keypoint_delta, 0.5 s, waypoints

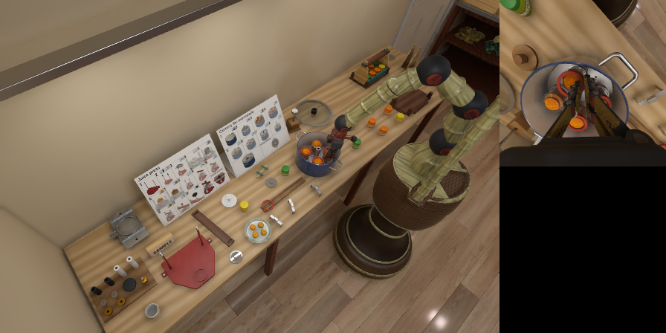R 442 1331 1019, 1 99 12, -10 12 -99, 6. Base. Camera 1435, 0 82 57, 100 0 0

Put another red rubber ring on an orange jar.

R500503499500501494501499507 B500500500
